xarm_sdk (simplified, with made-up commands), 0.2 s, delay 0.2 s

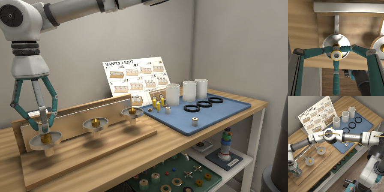R 569 221 142, 0 1 -100, -62 -79 0, 21, tips 0 -16 199, 15 9 199, -16 10 199. Base. Camera 36 349 369, 66 -69 -30, -73 -68 -3
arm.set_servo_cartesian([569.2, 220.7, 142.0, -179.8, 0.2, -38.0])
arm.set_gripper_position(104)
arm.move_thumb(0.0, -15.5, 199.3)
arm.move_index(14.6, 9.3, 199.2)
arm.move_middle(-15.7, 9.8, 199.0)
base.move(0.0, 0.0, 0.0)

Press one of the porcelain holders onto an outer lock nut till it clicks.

arm.set_servo_cartesian([569.7, 220.5, 132.1, -180.0, -0.2, -38.0])
arm.set_gripper_position(31)
arm.move_thumb(0.0, -3.5, 195.8)
arm.move_index(-3.0, -0.6, 192.3)
arm.move_middle(1.3, -1.1, 192.5)
base.move(0.0, 0.1, 0.0)
